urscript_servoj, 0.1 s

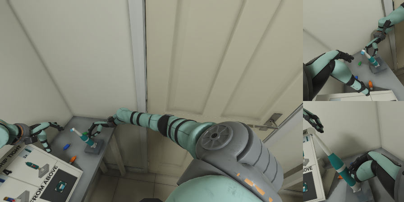R joints 41 30 -41 49 142 -52 -6, 557 -107 104, -22 87 -44, 97 25 0, 0, tips 13 39 100, 17 46 103, 3 47 103. L joints 59 28 -44 84 82 -80 41, 536 10 234, -10 -14 -99, -79 62 0, 81, tips 13 10 103, 20 -89 104, 5 -89 105. Torso joints 414. Base. Camera 59 -61 677, 54 -55 -64, -71 -71 1
servoj([0.7170, 0.5150, -0.7181, 0.8601, 2.4843, -0.9160, -0.1087]) # right
rq_move(255) # right
set_thumb([0.013, 0.039, 0.100]) # right
set_index([0.017, 0.046, 0.103]) # right
set_middle([0.003, 0.047, 0.103]) # right
servoj([1.0237, 0.4867, -0.7607, 1.4664, 1.4273, -1.3977, 0.7215]) # left
rq_move(0) # left
set_thumb([0.013, 0.010, 0.103]) # left
set_index([0.020, -0.089, 0.104]) # left
set_middle([0.005, -0.089, 0.105]) # left
set_torso([0.414])
set_base([0.000, 0.000, 0.0000])

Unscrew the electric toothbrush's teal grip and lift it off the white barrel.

servoj([0.7182, 0.5135, -0.7199, 0.8596, 2.4820, -0.9111, -0.1080]) # right
rq_move(214) # right
set_thumb([0.013, 0.027, 0.105]) # right
set_index([0.018, 0.052, 0.106]) # right
set_middle([0.003, 0.052, 0.105]) # right
servoj([1.0235, 0.4868, -0.7603, 1.4648, 1.4281, -1.3972, 0.7196]) # left
set_base([0.000, 0.000, -0.0002])
